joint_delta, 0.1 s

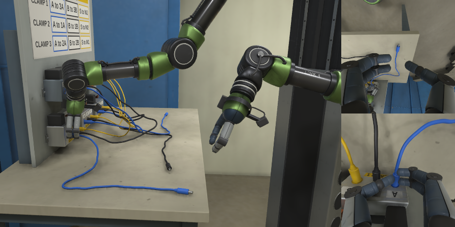R joints 13 29 57 -41 -87 -76, 615 -420 66, 11 -5 -99, 38 93 0, 4, tips 0 -15 127, 12 6 132, -12 6 133. L joints -39 -18 122 -39 -81 -87, 391 50 134, 28 -27 -92, 68 73 0, 26, tips 0 22 130, 12 -21 130, -12 -21 130. Torso joints 770. Base. Camera 871 588 405, -53 -81 -25, -84 54 1

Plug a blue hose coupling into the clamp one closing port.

R502506494499508501496t500513492i500487491m500484489 L500502498500499499500t500500500i500500500m500500500
